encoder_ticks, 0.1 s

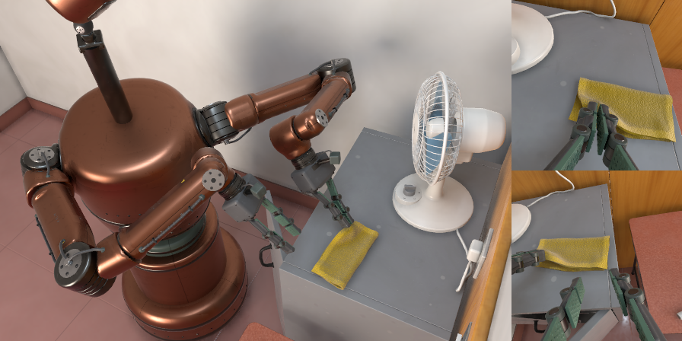R joints 107 10 -49 92 -122 85 43, 516 325 899, 39 55 -74, 81 -58 0, 42. L joints -30 88 70 135 -109 90 68, 480 488 857, 54 37 -75, 56 -83 0, 3. Torso joints 142. Camera 1184 143 1839, -69 13 -71, 27 96 -9
3270,2161,1495,3095,659,3014,2539,42,1703,3045,2841,3584,806,3074,2819,3,142

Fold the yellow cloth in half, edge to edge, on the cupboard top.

3270,2161,1494,3095,659,3014,2539,42,1706,3048,2845,3577,811,3079,2813,5,142
